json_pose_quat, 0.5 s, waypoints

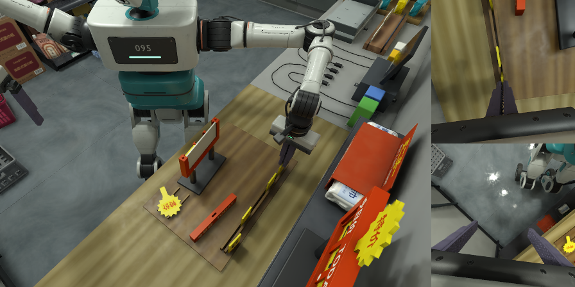R 381 -335 260, 0 0 -100, 0 100 0, 128. L 402 448 84, 0 1 -100, -61 -79 -1, 3. Base. Camera 868 224 796, -60 0 -80, 0 100 0
{"right": {"position": [0.381, -0.335, 0.260], "rotation": [0.000, 0.000, 1.000, 0.000], "gripper": 0.128}, "left": {"position": [0.402, 0.448, 0.084], "rotation": [0.003, -0.947, 0.322, -0.001], "gripper": 0.003}, "base": [0.000, 0.000, 0.000]}

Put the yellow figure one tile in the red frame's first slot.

{"right": {"position": [0.382, -0.335, 0.260]}, "left": {"position": [0.395, 0.432, 0.142], "rotation": [0.003, -0.948, 0.318, -0.002], "gripper": 0.000}}
